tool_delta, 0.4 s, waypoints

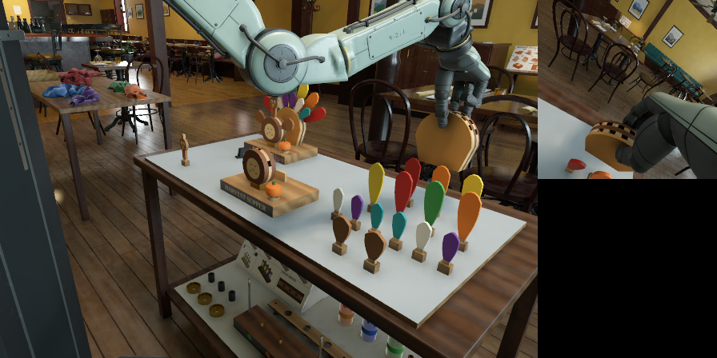R 412 180 819, 1 100 0, 83 -1 56, 26, tips 20 32 148, 31 77 150, 8 78 149, -13 50 68. Base. Camera 420, 0 38 93, 100 -1 0

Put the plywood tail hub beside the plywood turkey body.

R565444464501500497485t503529490i498483495m499486494r500500500 B500500500
